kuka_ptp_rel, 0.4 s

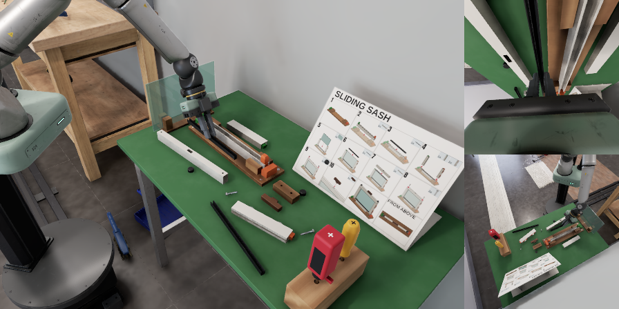R joints -33 49 -6 97 -47 33 -70, 603 185 80, 37 -33 -87, 66 75 0, 10. Torso joints 495. Base. Camera 834 -702 742, -14 76 -63, 98 18 0

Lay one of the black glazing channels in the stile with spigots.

PTP_REL {A1 3.67, A2 3.67, A3 4.60, A4 -13.59, A5 4.11, A6 8.34, A7 -8.98}
GRIP(6.8)
